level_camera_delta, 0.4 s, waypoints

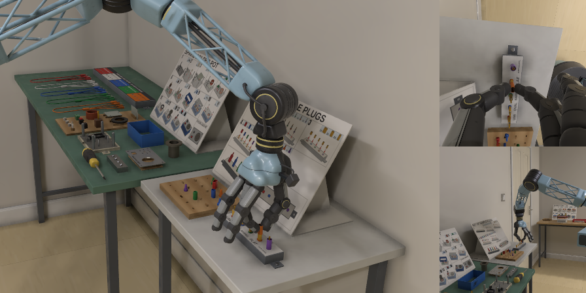R 113 609 1125, -5 100 -5, -88 -7 -47, 4, tips 0 -15 176, 30 97 176, 0 12 178, -30 94 176. Camera 676, 1 36 93, 100 -3 0

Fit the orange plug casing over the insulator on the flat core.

R500510500500500500496t500509497i500497500m500488496r500500500
